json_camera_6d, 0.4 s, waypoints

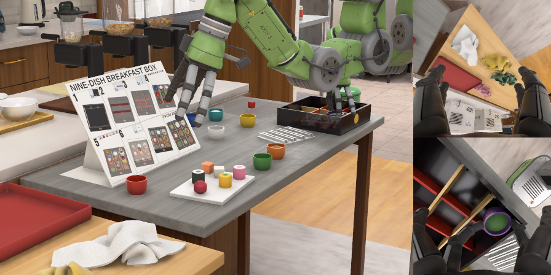R 448 -90 2357, 1 97 24, 16 24 -96, 126, tips 18 -96 133, 18 104 128, -18 62 148, -18 -3 143. L -45 -58 1330, -37 91 20, 18 28 -94, 126, tips 18 74 147, 18 -74 147, -18 -74 147, -18 74 147. Base. Camera 642, 0 -96 -28
{"right": {"position": [0.448, -0.090, 2.357], "rotation": [0.988, -0.050, 0.149, 0.156, 0.238, -0.959], "gripper": 0.126, "thumb": [0.018, -0.096, 0.133], "index": [0.018, 0.104, 0.128], "middle": [-0.018, 0.062, 0.148], "ring": [-0.018, -0.003, 0.143]}, "left": {"position": [-0.045, -0.058, 1.330], "rotation": [0.912, 0.308, 0.270, 0.185, 0.278, -0.943], "gripper": 0.126, "thumb": [0.018, 0.074, 0.147], "index": [0.018, -0.074, 0.147], "middle": [-0.018, -0.074, 0.147], "ring": [-0.018, 0.074, 0.147]}, "base": [0.000, 0.000, 0.000]}

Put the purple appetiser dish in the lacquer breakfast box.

{"right": {"position": [0.448, -0.074, 2.362], "rotation": [0.988, -0.048, 0.148, 0.155, 0.242, -0.958], "gripper": 0.126, "thumb": [0.018, -0.096, 0.133], "index": [0.018, 0.104, 0.128], "middle": [-0.018, 0.056, 0.149], "ring": [-0.018, 0.003, 0.140]}, "left": {"position": [-0.045, -0.058, 1.330], "rotation": [0.913, 0.307, 0.270, 0.185, 0.278, -0.943], "gripper": 0.126, "thumb": [0.018, 0.074, 0.147], "index": [0.018, -0.074, 0.147], "middle": [-0.018, -0.074, 0.147], "ring": [-0.018, 0.074, 0.147]}, "base": [0.000, 0.000, 0.000]}
